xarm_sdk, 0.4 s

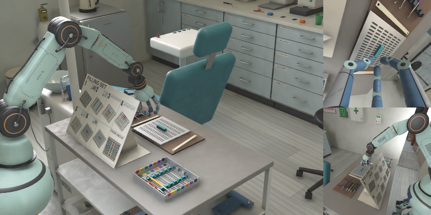R 603 -50 125, 34 -4 -94, 94 1 34, 17, tips 0 -16 147, 14 8 146, -14 8 147. Base. Camera -466 -1467 1015, 56 70 -44, 77 -63 -3
arm.set_servo_cartesian([602.9, -50.2, 124.7, 160.0, 2.2, 90.1])
arm.set_gripper_position(100)
arm.move_thumb(0.0, -16.3, 146.9)
arm.move_index(14.3, 8.4, 146.3)
arm.move_middle(-14.0, 8.1, 146.7)
base.move(0.0, 0.0, 0.0)

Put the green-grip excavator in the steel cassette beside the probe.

arm.set_servo_cartesian([595.3, 49.4, 114.3, 163.5, -0.2, 90.5])
arm.set_gripper_position(103)
arm.move_thumb(0.0, -16.6, 146.7)
arm.move_index(14.4, 8.5, 146.2)
arm.move_middle(-13.8, 8.1, 146.7)
base.move(0.0, 0.2, 0.0)
